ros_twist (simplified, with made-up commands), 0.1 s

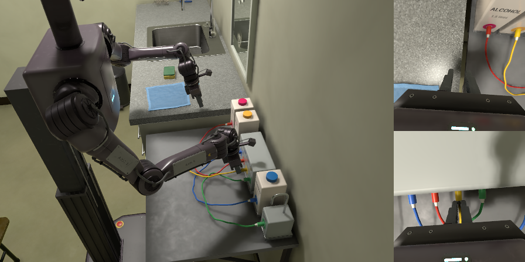R 562 -24 63, 25 0 -97, 1 -100 0, 7. L 456 362 142, 26 0 -97, 0 -100 0, 26. Base. Camera 336 -855 1057, 6 74 -67, 99 -12 -5

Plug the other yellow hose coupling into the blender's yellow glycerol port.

right_twist: {linear: {x: 0.000, y: 0.000, z: 0.000}, angular: {x: 0.00, y: 0.00, z: 0.00}}
right_gripper: {position: 0.026}
left_twist: {linear: {x: -0.004, y: 0.001, z: 0.002}, angular: {x: 0.00, y: 0.00, z: 0.00}}
left_gripper: {position: 0.026}
cmd_vel: {linear: {x: 0.000, y: 0.000}, angular: {z: 0.00}}
